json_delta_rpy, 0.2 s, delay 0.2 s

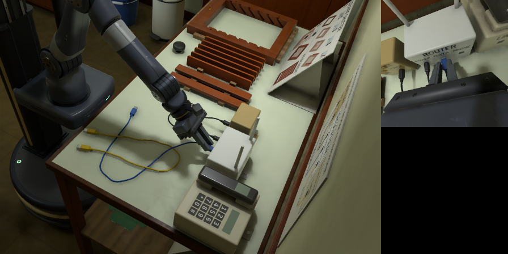R 671 -58 54, 72 0 -70, 0 -100 0, 14. Base. Camera 865 -737 923, -23 62 -75, 88 46 10

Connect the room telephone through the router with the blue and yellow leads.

{"arm": {"position": {"x": 5.5, "y": -0.4, "z": -0.1}, "grip": 0.00}}
